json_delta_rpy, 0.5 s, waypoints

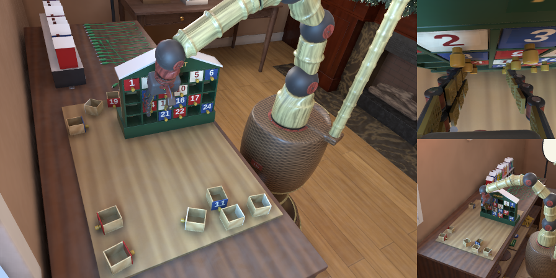R 555 -254 154, -15 -40 -90, -94 35 0, 59. Camera 1096 444 778, -58 -48 -65, -70 70 11

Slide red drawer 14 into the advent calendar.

{"arm": {"position": {"x": 10.6, "y": 25.8, "z": -0.9}, "rotation": {"roll": 1.4, "pitch": 1.7, "yaw": 3.3}}}
